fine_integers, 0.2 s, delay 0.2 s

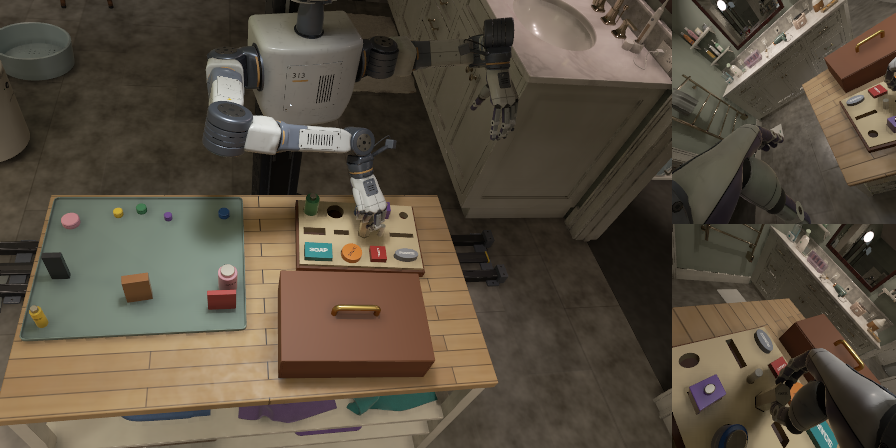R 505 51 98, 0 0 -100, 98 19 0, 23, tips 15 26 124, 24 64 125, 7 65 125, -10 43 56, -22 42 51. L 400 391 299, 0 0 -100, -100 0 0, 96, tips 15 12 123, 21 -106 124, 4 -106 125, -13 -107 122, -28 -104 102. Base. Camera 1244 -475 1153, -55 32 -77, 33 93 15
50491,5128,9785,-19947,-24260,66,2322,1509,2628,12397,2355,6438,12525,657,6462,12543,-1013,4317,5586,-2192,4159,5076,40010,39122,29894,22207,-22202,-3,9600,1510,1200,12309,2107,-10566,12423,401,-10620,12530,-1251,-10690,12154,-2811,-10438,10221,0,0,0

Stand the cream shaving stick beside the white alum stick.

50477,5127,7883,-19938,-24272,68,821,1654,3772,12105,2252,5816,12341,647,5972,12357,-1018,4372,5516,-2153,4156,5076,40025,39111,29882,22208,-22205,-2,9600,1510,1200,12309,2107,-10565,12424,401,-10619,12530,-1251,-10690,12154,-2811,-10438,10221,1,4,0
